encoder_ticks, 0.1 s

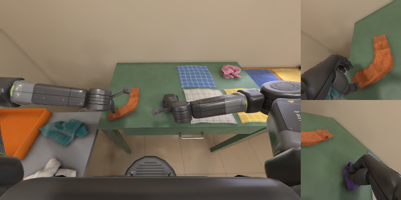R joints 80 38 -109 127 -164 78 -80, 421 -92 895, 21 2 -98, 97 9 21, 0, tips 13 45 124, 22 46 124, 3 52 126, -13 48 122, -28 50 109. L joints 95 49 -111 134 46 -93 120, 381 207 943, 0 0 -100, -86 -50 0, 48, tips 15 -16 124, 21 -78 126, 4 -79 125, -13 -79 122, -27 -81 109. Torso joints 330. Base. Head 0 52. Camera 75 0 1414, 60 0 -80, 0 -100 0
2954,2484,803,3489,182,2938,1140,0,13,45,124,22,46,124,3,52,126,-13,48,122,-28,50,109,3126,2603,785,3577,2575,986,3417,48,15,-16,124,21,-78,126,4,-79,125,-13,-79,122,-27,-81,109,330,0,0,2048,2048,2639

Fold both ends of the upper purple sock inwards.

2971,2478,781,3492,183,2937,1159,11,15,32,124,21,61,126,4,63,126,-13,61,122,-29,64,110,3125,2603,785,3577,2574,986,3417,48,15,-15,124,21,-78,126,4,-79,125,-13,-79,122,-27,-80,109,331,0,0,2048,2047,2639
